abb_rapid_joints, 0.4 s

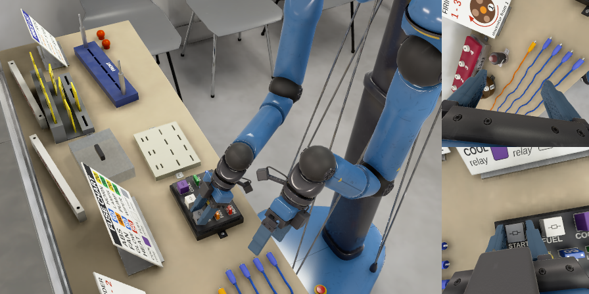R joints -36 4 93 -19 -72 38, 509 7 58, 53 -1 -85, -1 -100 0, 37. L joints 8 -1 139 0 -108 102, 459 271 255, 50 7 -87, -81 -33 -49, 94. Torso joints 718. Base. Camera 846 779 1216, -32 -61 -72, -89 45 1
T_ROB_R: MoveAbsJ [-35.7,4.1,93.4,-19.2,-71.8,38.1], vmax, fine, tool0;
T_ROB_R: g_MoveTo 36.6;
T_ROB_L: MoveAbsJ [8.5,-1.1,138.8,0.4,-107.7,101.9], vmax, fine, tool0;
T_ROB_L: g_MoveTo 94.0;
Set_torso [718.3];
Set_base [0.0,0.0,0.0];

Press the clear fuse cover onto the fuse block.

T_ROB_R: MoveAbsJ [-35.7,4.1,94.3,-19.1,-72.7,37.7], vmax, fine, tool0;
T_ROB_R: g_MoveTo 41.8;
Set_base [0.0,0.1,0.0];
